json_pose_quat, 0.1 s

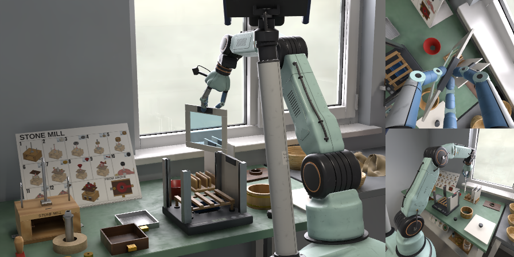R 631 -33 338, 40 19 -90, 37 -93 -3, 12, tips 0 -15 147, 11 8 146, -11 8 145. Base. Camera -1037 1006 665, 85 -49 -20, -51 -86 -2
{"arm": {"position": [0.631, -0.033, 0.338], "rotation": [0.060, -0.957, -0.182, -0.220], "gripper": 0.012, "thumb": [0.000, -0.015, 0.147], "index": [0.011, 0.008, 0.146], "middle": [-0.011, 0.008, 0.145]}, "base": [0.000, 0.000, 0.000]}

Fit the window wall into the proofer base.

{"arm": {"position": [0.597, -0.018, 0.365], "rotation": [0.078, -0.939, -0.261, -0.209], "gripper": 0.000, "thumb": [0.000, -0.004, 0.142], "index": [0.008, 0.000, 0.143], "middle": [-0.008, 0.000, 0.142]}}
